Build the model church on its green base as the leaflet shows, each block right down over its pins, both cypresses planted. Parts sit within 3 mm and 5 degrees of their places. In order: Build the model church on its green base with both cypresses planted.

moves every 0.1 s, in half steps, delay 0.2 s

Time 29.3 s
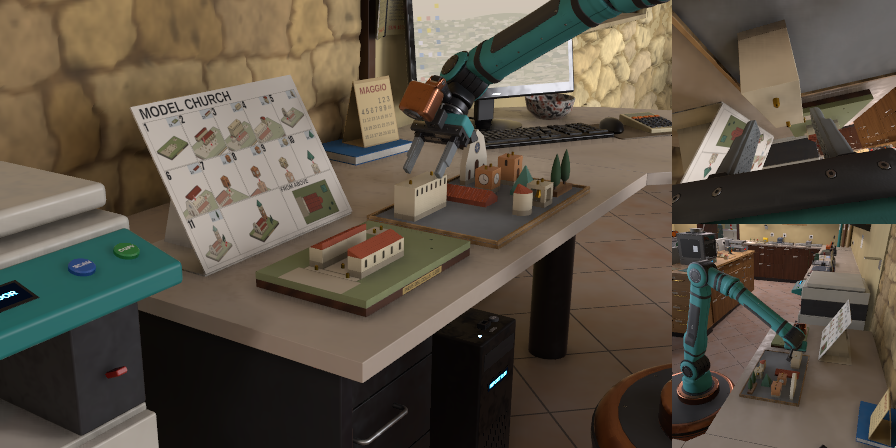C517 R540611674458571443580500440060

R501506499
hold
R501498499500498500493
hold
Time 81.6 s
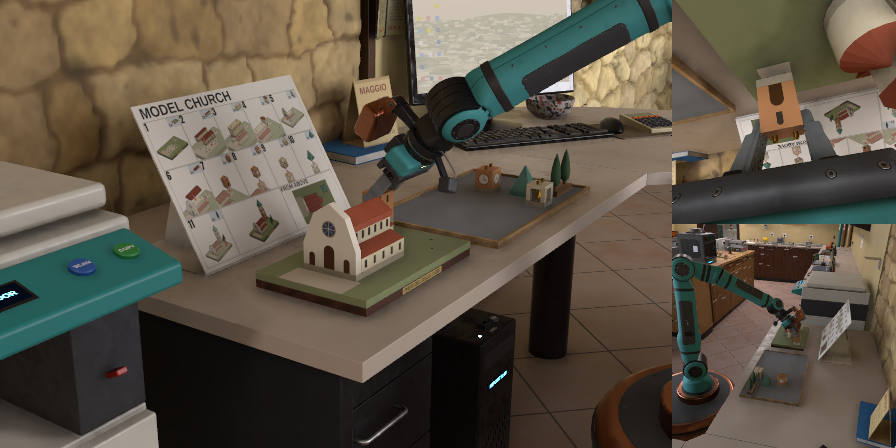C517 R516608632446574540441500420039

R503508500
R503510500
R503510500
R503506500
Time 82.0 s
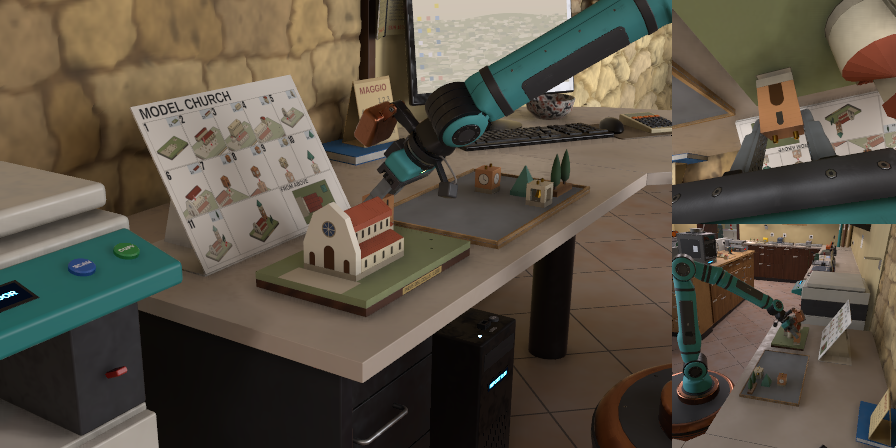C517 R516610631446574539441500419039

hold
hold
R503498500501500499510
hold
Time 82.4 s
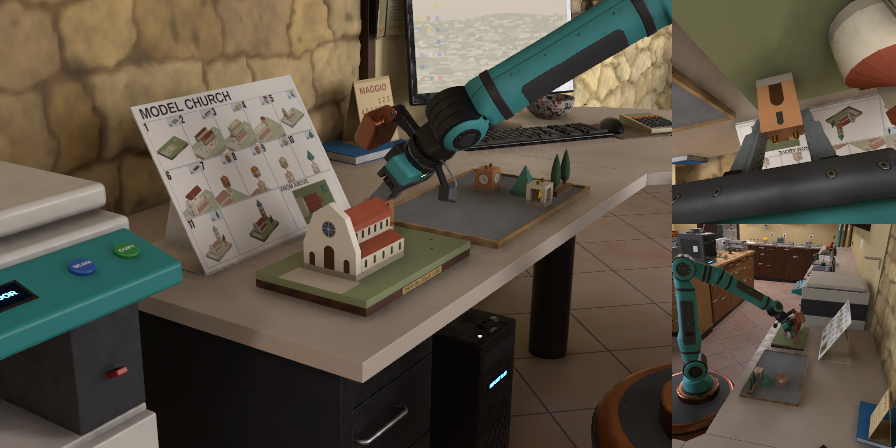C517 R516612631446574539441500420039

hold
hold
hold
hold
hold
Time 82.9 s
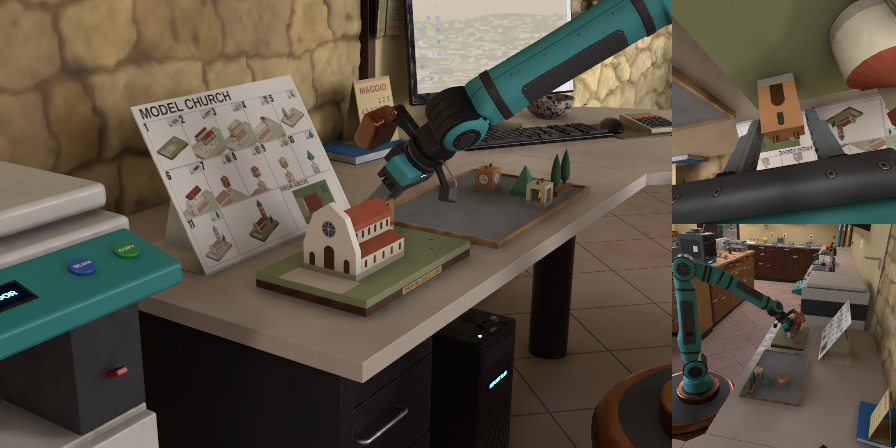C517 R516612631446574540441501420049

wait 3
R501482499
R503464500
R504438502
R511424509
R531430531497500497500
R552446558496500496505
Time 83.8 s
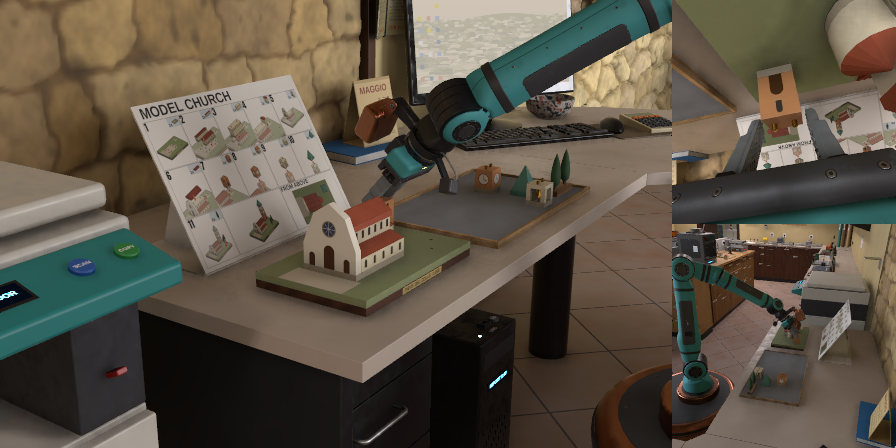C517 R516607631446574540441501420049

R574466582496500496500
R584482596496500496500
R591494601497500494500
R591500601
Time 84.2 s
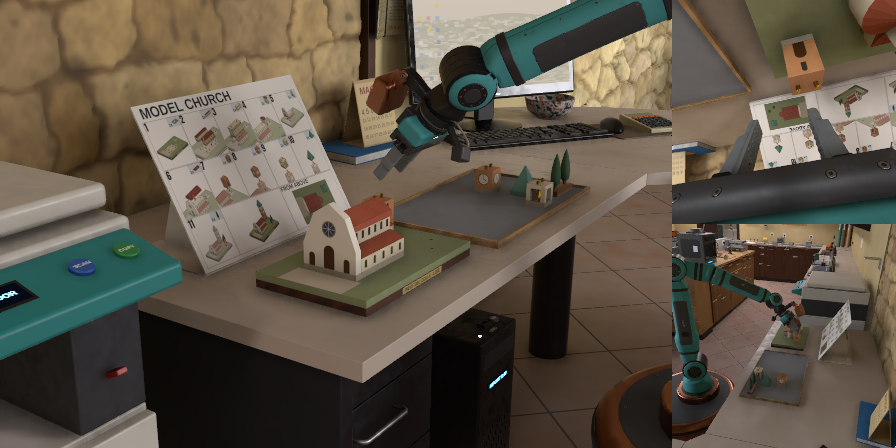C517 R525597642448576538441500419054

R590504602499500496500
R591506603
R591508604
R591512604
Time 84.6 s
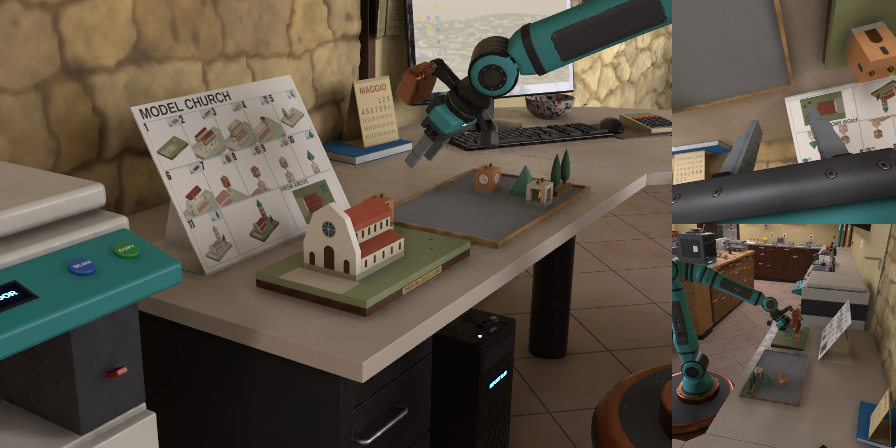C517 R539597657450578537441500419054

R591512604
R589512605501502502500
R590514602503502503500
R590516602
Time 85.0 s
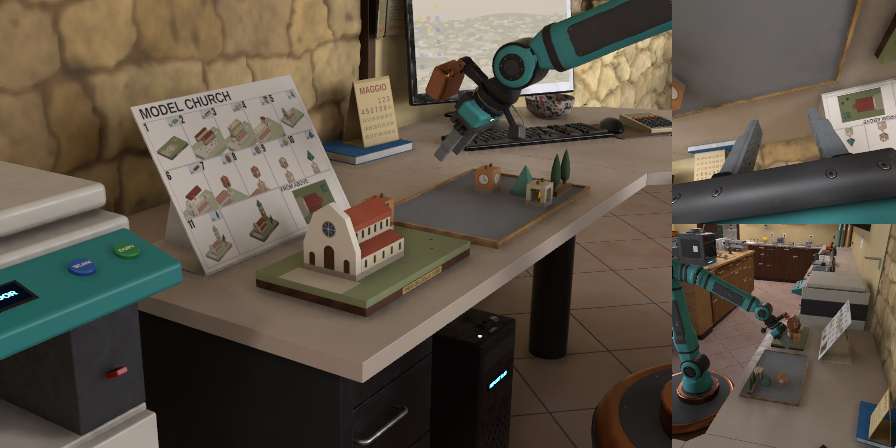C517 R556599678450579536441500419054

R588518603505500503500
R587522602505500503500
R578526591505502506500
R566528575504502505500
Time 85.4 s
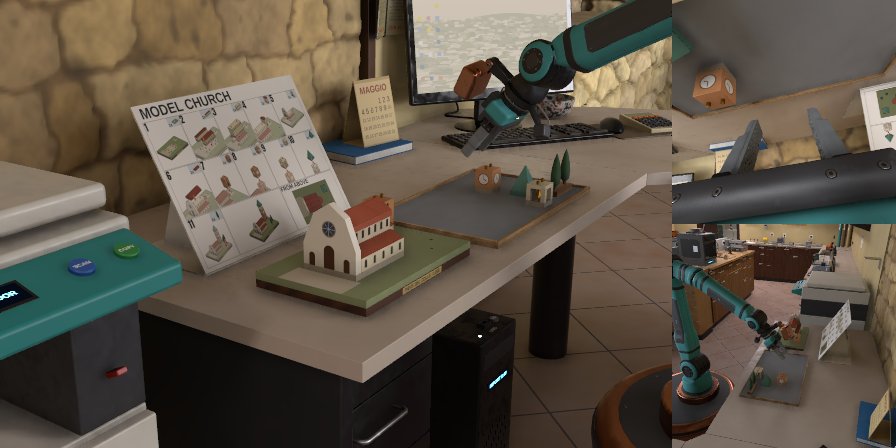C517 R571602696448577537441499419054

R545528551
R528524531503500500500
hold
R505506503
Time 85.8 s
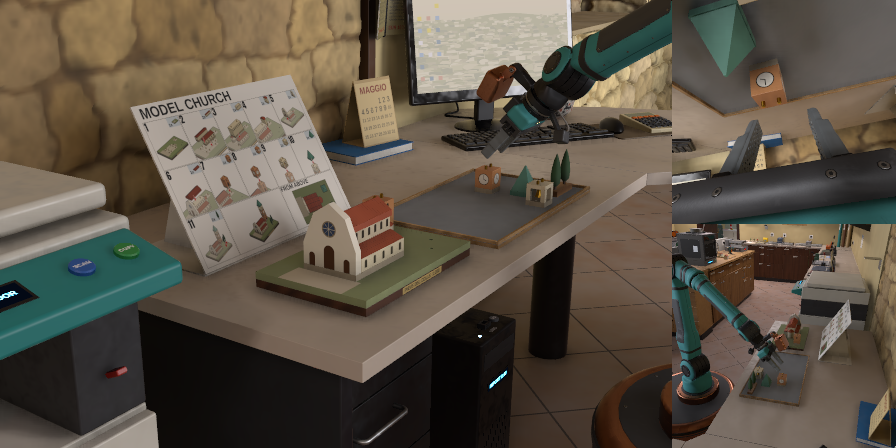C517 R582607708446575539441499419054

hold
hold
R501498499
hold
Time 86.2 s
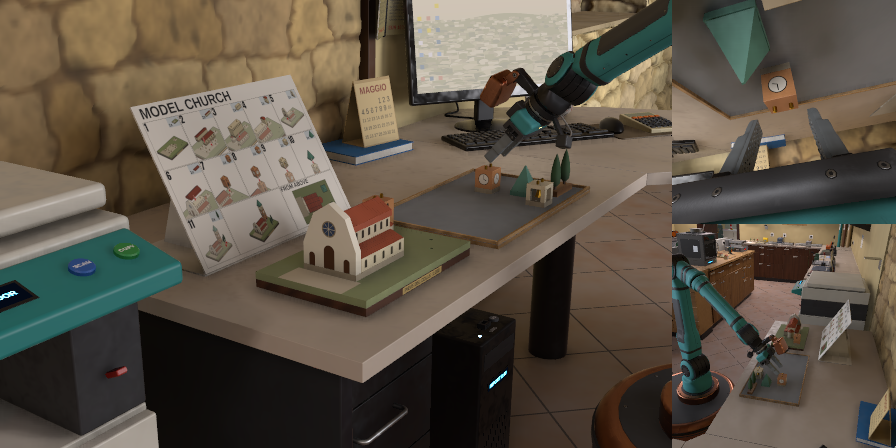C517 R583609709446575539441500419054

hold
hold
R500498497
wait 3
R496506504
R487518509501502501500
R479536516
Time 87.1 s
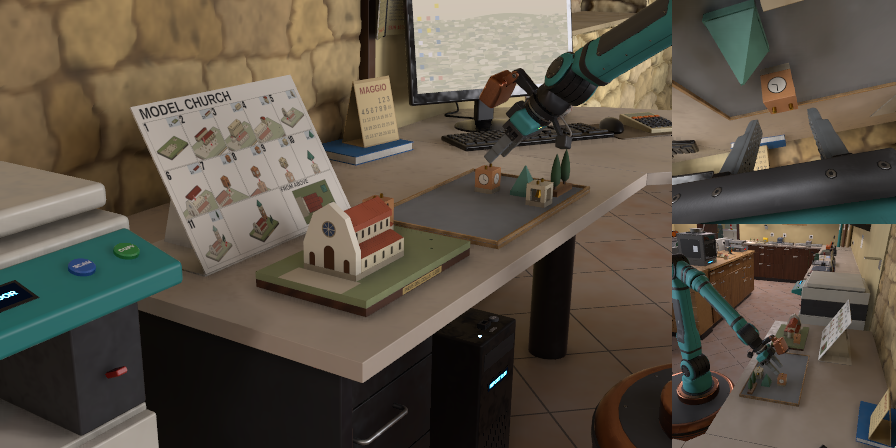C517 R582609709446575539441500419054

R476548519
R482546513
R490534507
R499518501
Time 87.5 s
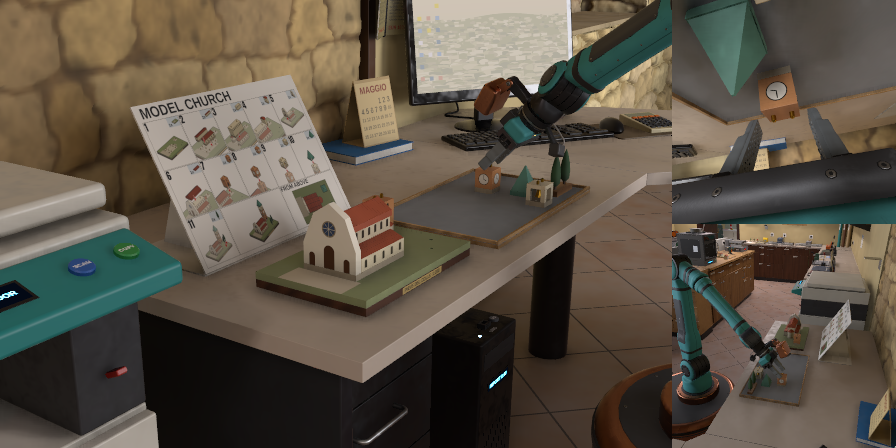C517 R579615712446574540440500420054

hold
hold
R503498497500500500493
hold
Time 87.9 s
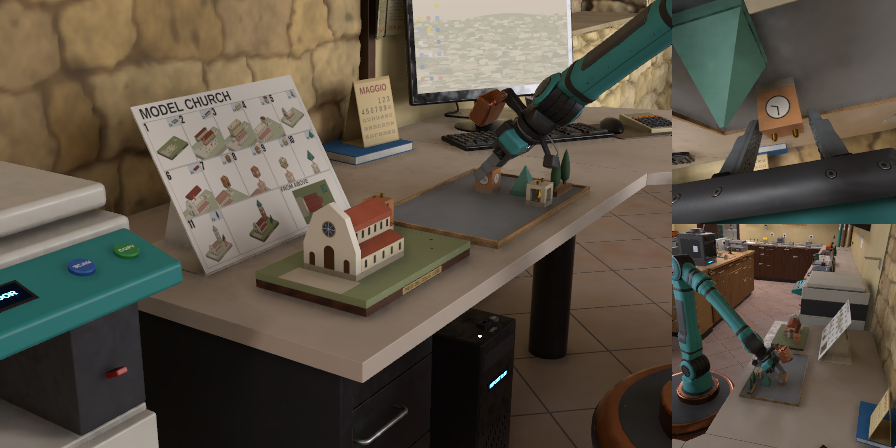C517 R578619713446574540440500420054

hold
hold
R501496499500500500481
hold
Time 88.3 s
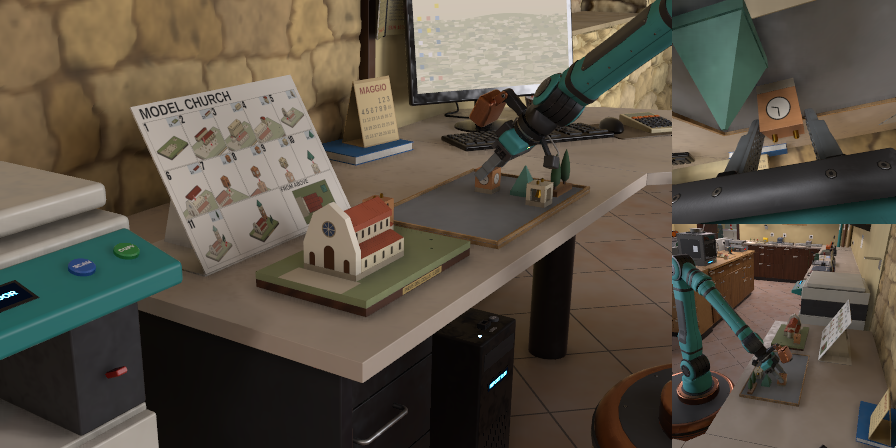C517 R578619713446574540440500420047

hold
hold
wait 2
R499482496
R495466488
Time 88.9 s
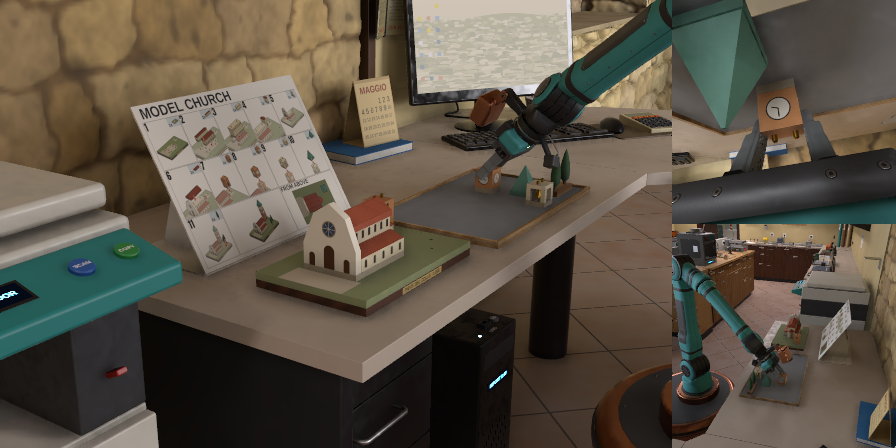C517 R578619713446574540440500420039

R476448465499500499500
R458438439497500497500
R439440415496500496500
R430446402496500496500
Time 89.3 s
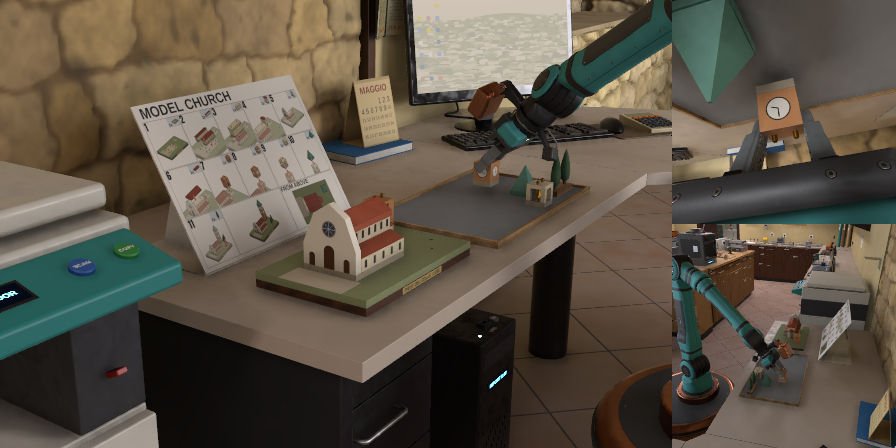C517 R574612708447575539440500420039

R423454394496500496500
R420458394496500496500
R419462390
R419466390496498498500
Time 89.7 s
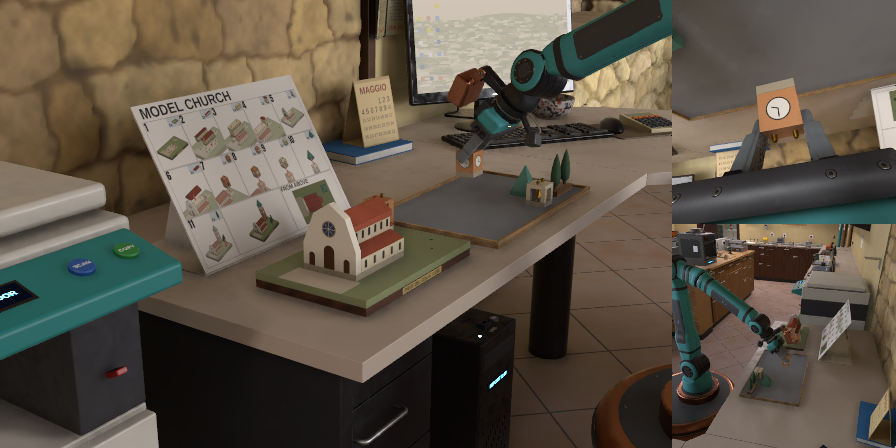C517 R561604691450578538440501420039

R419468390
R417468391
R416470390
R417472389500500503500
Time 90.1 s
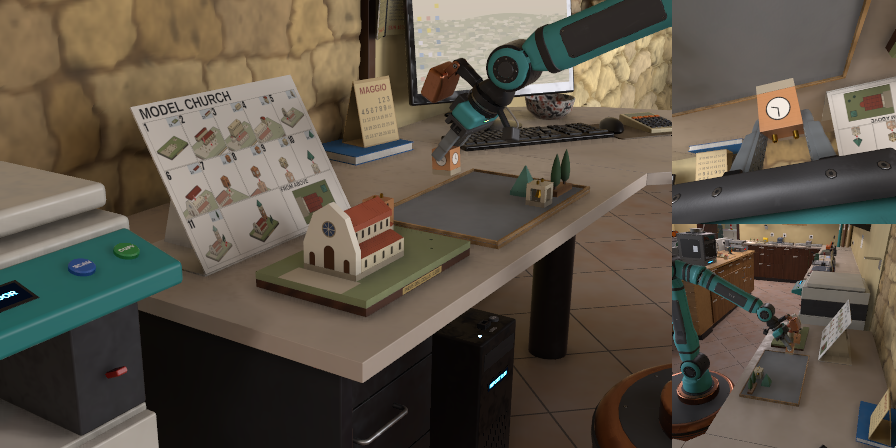C517 R549599674451579537440501420039

R417474389501500504500
R416476390
R416478390503498506500
R417482391503498506500
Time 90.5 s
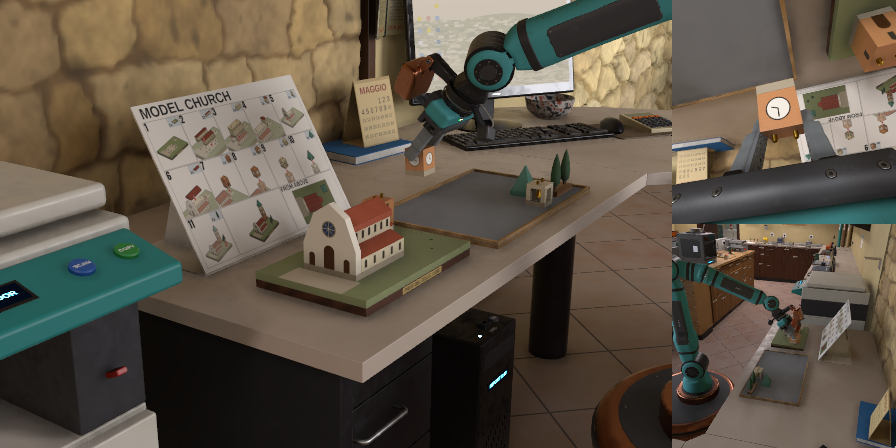C517 R532594653450578538440501420039

R424492402503498506500
R435498416503500506500
R455510441
R476514465
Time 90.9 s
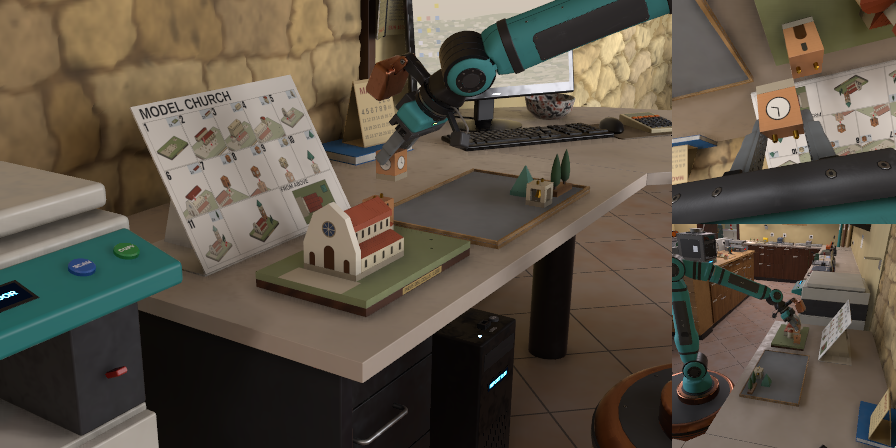C517 R519592636447575540440501420039

R491512484500498503500
hold
hold
hold
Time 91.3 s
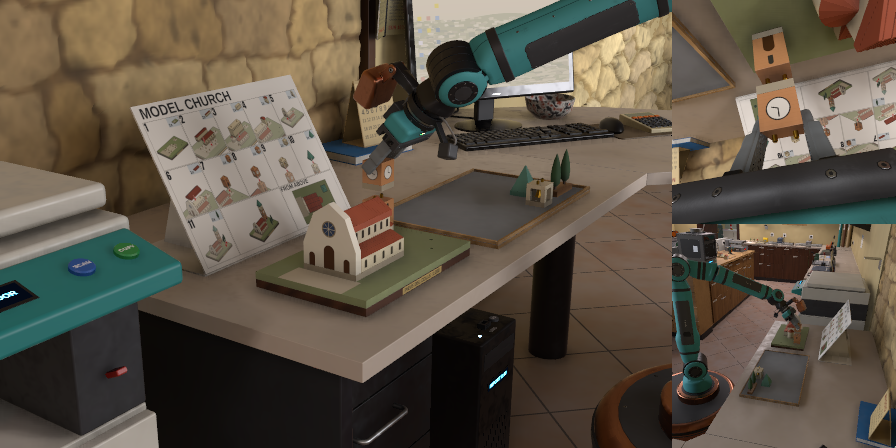C517 R515594631446574540441500420039

hold
hold
R503498503
hold
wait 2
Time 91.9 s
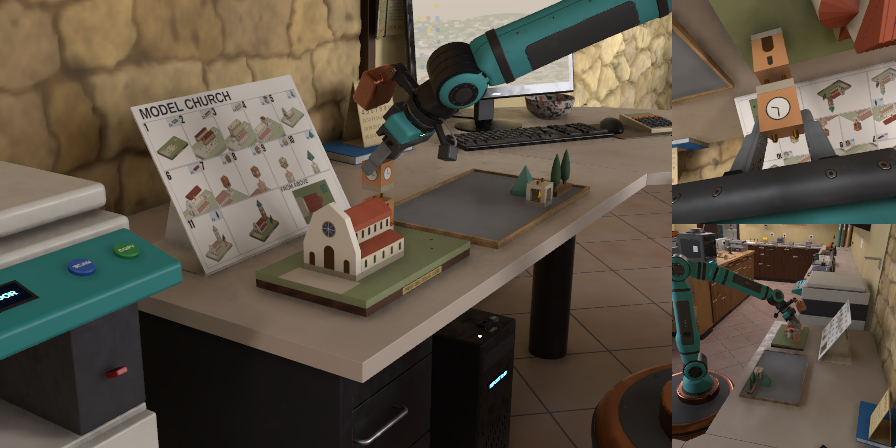C517 R515594632446574540441500420039

hold
R501500499
R501504499
R503510497
R503512497
R503510500500502500500
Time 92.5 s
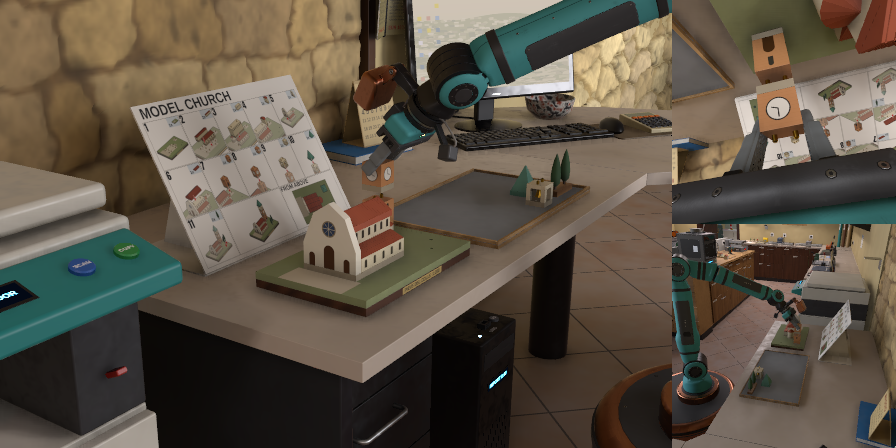C517 R515595632446574540441500420039

R503508500
R501508501
R501508499
R501510499
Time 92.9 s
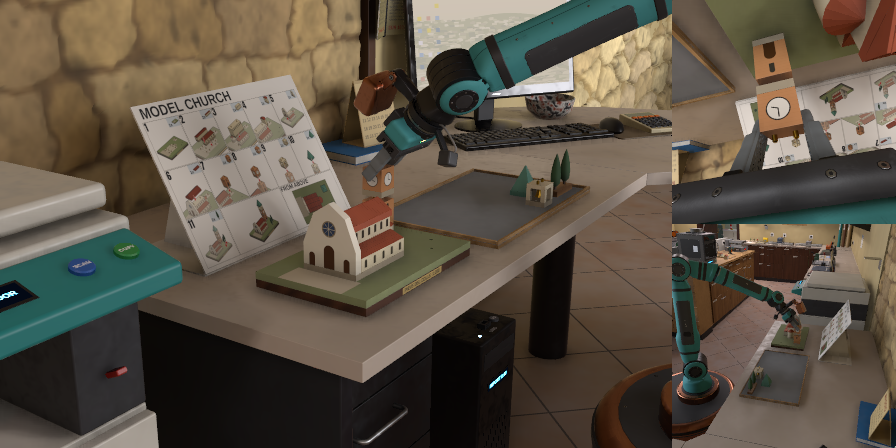C517 R515597632446574540440500420039

R501508499
hold
hold
R503500500500500500510
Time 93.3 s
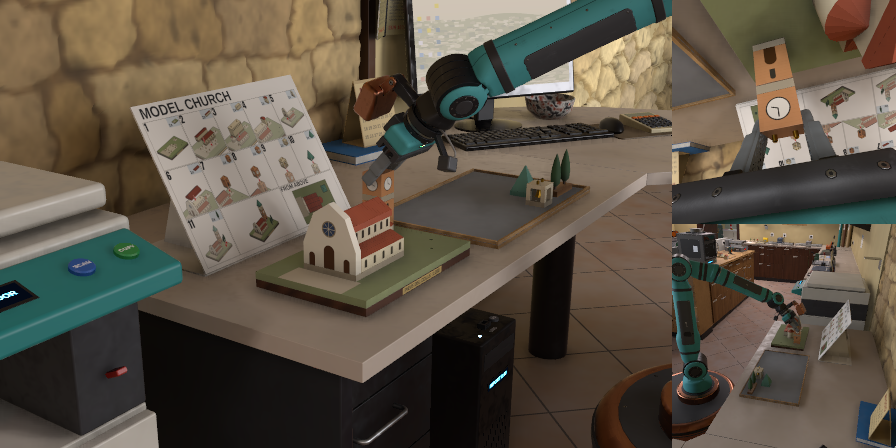C517 R515599632446574540440500420039

hold
R503498500
hold
hold
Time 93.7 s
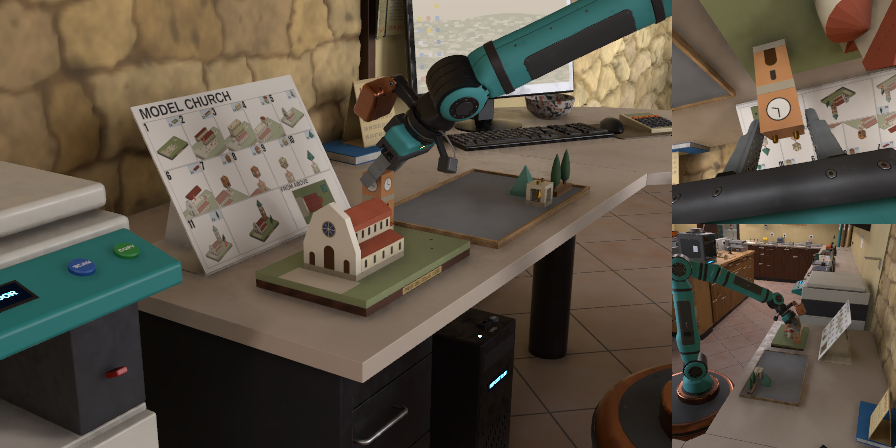C517 R515599632446574540440500420049

hold
hold
R501482499
R503464500
R506438500
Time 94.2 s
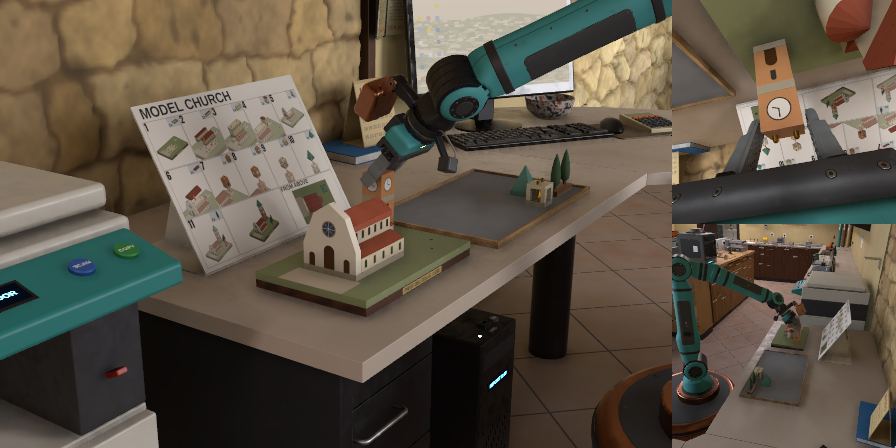C517 R516599632446574540440500420049

R514424506
R539434521
R569454540500500500505
R597480555
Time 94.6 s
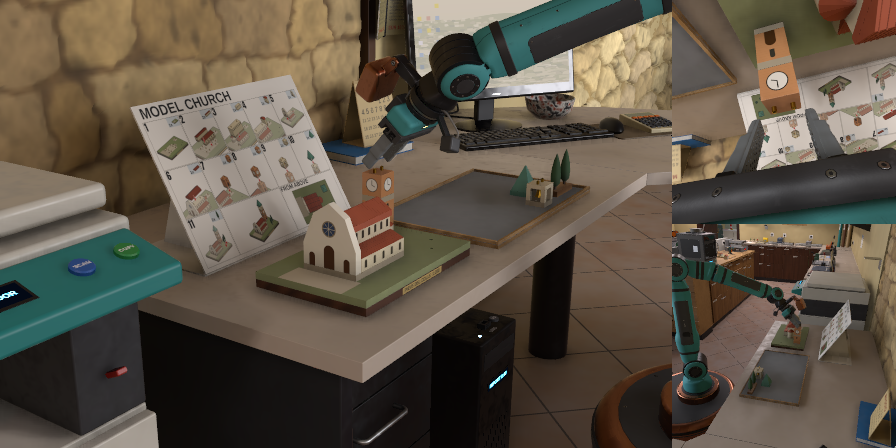C517 R518588633446574540440500420049

R612498566
R619514570
R621520570
R620524569
